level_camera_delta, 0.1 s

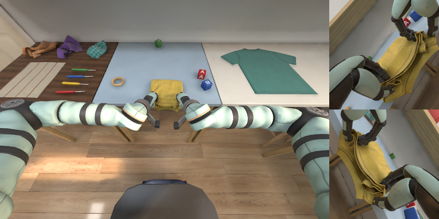R 78 432 310, 7 93 37, -33 -33 89, 18, tips 12 24 105, 18 55 105, 3 54 105. L -49 432 314, 7 93 37, -29 38 -88, 12, tips 13 -29 104, 18 -53 104, 3 -53 105. Base. Head 0 40. Camera 450, 0 84 54, 100 0 0

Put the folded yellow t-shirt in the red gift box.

R500500500500500500499t499499500i500499500 L500500500500500500495t500497499i500501500m500502500 B500500500 E500500
